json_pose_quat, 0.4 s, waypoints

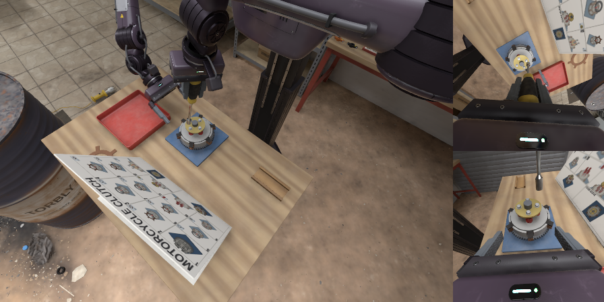R 338 -179 936, 0 84 -54, 100 0 0, 110. L 363 -52 1137, 4 -23 -97, 84 -51 16, 29. Base. Camera 611 255 1539, -38 -28 -88, -65 76 4
{"right": {"position": [0.338, -0.179, 0.936], "rotation": [0.340, -0.621, -0.619, -0.340], "gripper": 0.110}, "left": {"position": [0.363, -0.052, 1.137], "rotation": [0.112, 0.869, 0.481, -0.037], "gripper": 0.029}, "base": [0.000, 0.000, 0.000]}

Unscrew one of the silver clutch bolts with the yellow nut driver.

{"right": {"rotation": [0.338, -0.623, -0.618, -0.339]}, "left": {"position": [0.360, -0.091, 1.133], "rotation": [0.014, 0.982, 0.189, -0.001], "gripper": 0.000}, "base": [0.000, 0.000, 0.001]}
